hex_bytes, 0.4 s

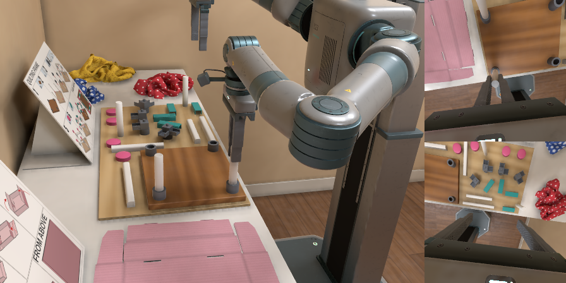R -32 344 1426, 0 100 0, -22 0 98, 128. L 76 505 942, 0 100 0, -20 0 98, 20. Base. Camera 640, 2 45 89, 100 -4 0

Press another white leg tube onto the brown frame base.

8008008008008008000008007FD879800800800FFF800800800
